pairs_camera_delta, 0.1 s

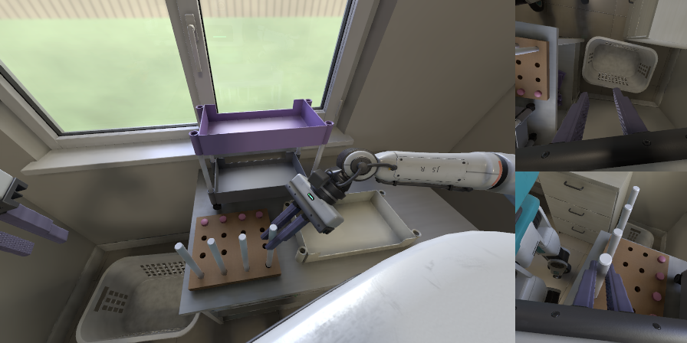R 28 167 417, -65 71 29, -40 -64 66, 15. L -416 135 331, -2 66 75, -90 32 -30, 44. Base. Head -25 44. Camera 1371, 0 -72 -69

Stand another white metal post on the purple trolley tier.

R: position x=+5 y=-34 z=-31 rotation rx=+0.0 ry=+1.1 rz=+1.0 grip=-15 | L: position x=+0 y=+0 z=+0 | base forward=+0 left=+0 turn_left=+0.0
